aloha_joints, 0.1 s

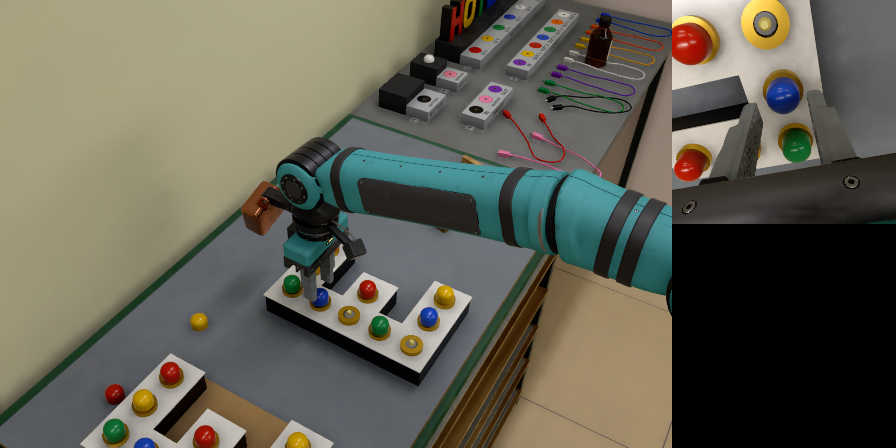R joints 0 18 88 0 74 -4, 826 -1 98, 0 0 -100, -7 100 0, 37. Camera 309 613 927, 46 -59 -66, -80 -60 -2
[0.001, 0.306, 1.542, 0.000, 1.291, -0.069, 0.34]

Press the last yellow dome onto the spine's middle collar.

[-0.023, 0.340, 1.440, 0.000, 1.360, -0.044, 0.34]
